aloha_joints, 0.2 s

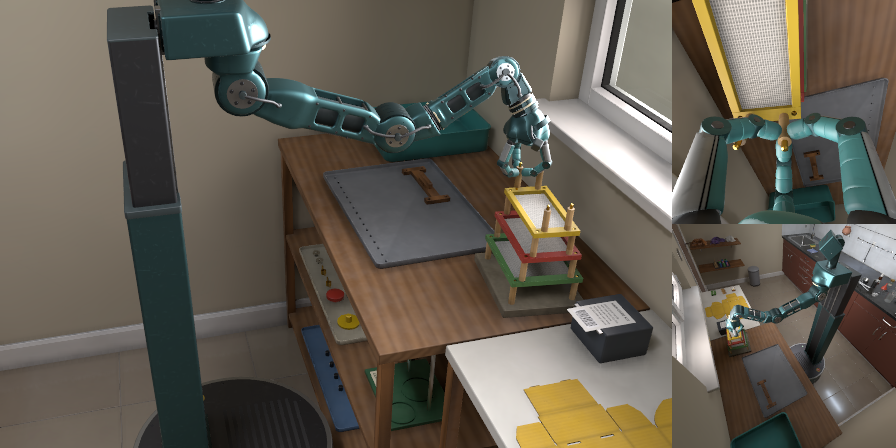R joints 3 63 59 -23 -90 -147, 689 -72 247, -1 1 -100, -74 67 2, 8, tips 0 -12 135, 12 7 136, -11 6 136. Torso joints 618. Base. Camera -92 -1473 1056, 21 83 -52, 97 -24 0
[0.049, 1.105, 1.028, -0.410, -1.575, -2.571, 0.06, 0.000, -0.012, 0.135, 0.012, 0.007, 0.136, -0.011, 0.006, 0.136, 0.618, 0.000, 0.000, 0.000]

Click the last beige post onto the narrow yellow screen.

[0.050, 1.083, 1.018, -0.410, -1.545, -2.558, 0.03, 0.000, 0.005, 0.121, -0.011, -0.007, 0.112, 0.012, -0.007, 0.112, 0.618, 0.000, 0.000, 0.000]
